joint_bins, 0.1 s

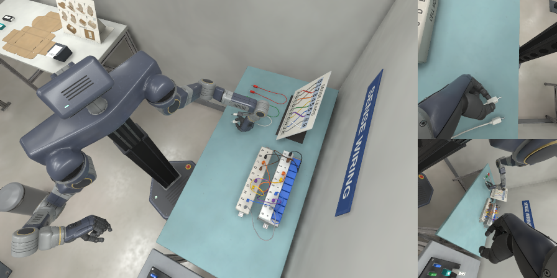R joints 106 57 -51 122 120 -106 -89, 281 -302 348, 56 10 -82, -18 98 0, 14, tips 15 26 124, 15 68 125, 6 43 74, -10 40 66, -22 39 59. L joints 94 52 -84 66 56 -105 -56, 200 508 49, -79 11 -60, -45 57 69, 1, tips 18 -36 125, 16 -58 126, 6 -45 62, -10 -43 56, -22 -42 51. Torso joints 736. Base. Camera 664 17 1222, -39 23 -89, 69 71 -12

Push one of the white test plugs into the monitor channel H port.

128 128 128 128 128 128 128 38 128 128 128 128 128 128 128 128 128 128 128 128 128 128 128 126 127 124 138 119 126 143 0 128 128 128 128 128 128 128 128 128 128 128 128 128 128 128 128 128 128 128
